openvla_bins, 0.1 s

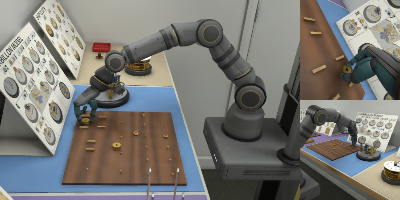R -212 65 1123, -6 88 48, -89 17 -42, 11, tips 13 22 105, 13 53 106, 5 37 58. Base. Camera 1477, 6 -88 -47

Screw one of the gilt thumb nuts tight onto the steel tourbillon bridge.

129 118 124 128 125 126 0 128 128 128 128 128 128 128 128 128 128 128 128
